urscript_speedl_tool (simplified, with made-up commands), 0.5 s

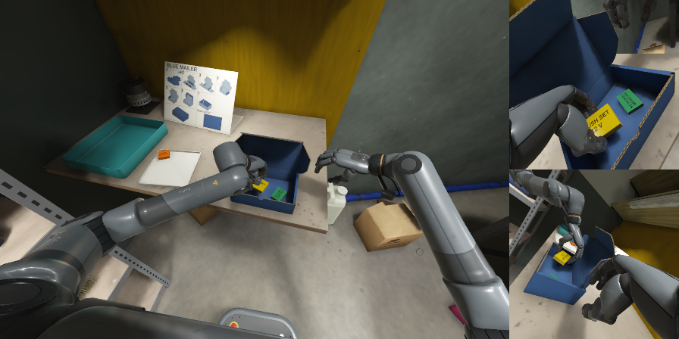R 236 469 402, -35 90 25, -74 -43 51, 38, tips 17 19 123, 26 74 125, 6 74 125, -15 74 121. L 5 535 425, 0 100 0, -56 -1 -83, 43, tips 17 -15 124, 26 -74 125, 6 -75 124, -15 -74 121. Base. Head 8 48. Camera 1457, 0 74 67, 100 0 0

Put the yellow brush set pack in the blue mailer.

right: speedl(in_tool([0.000, 0.000, 0.000, 0.00, 0.00, 0.00]), a=5)
right: rq_move(154)
right: set_thumb([0.000, 0.000, 0.000])
right: set_index([0.000, 0.000, 0.000])
right: set_middle([0.000, 0.000, 0.000])
right: set_ring([0.000, 0.000, 0.000])
left: speedl(in_tool([-0.005, -0.015, 0.097, 0.00, 0.00, 0.01]), a=5)
left: rq_move(179)
left: set_thumb([0.000, 0.000, 0.000])
left: set_index([0.000, 0.000, 0.000])
left: set_middle([0.000, 0.000, 0.000])
left: set_ring([0.000, 0.000, 0.000])
set_base([0.000, 0.000, 0.000])
set_head([0.00, 0.00])
